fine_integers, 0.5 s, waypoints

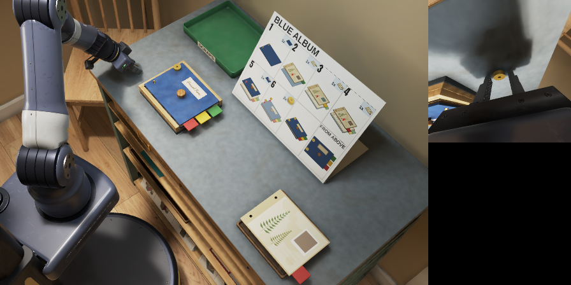R 553 140 18, 48 -20 -86, 39 92 1, 38. Base. Camera -197 -645 1196, 45 29 -84, 52 -85 -1
55256,14046,1819,5241,25547,-1365,3758,0,0,0

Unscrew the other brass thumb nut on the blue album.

55248,14103,4658,6527,25232,-958,3758,-6,3,-3
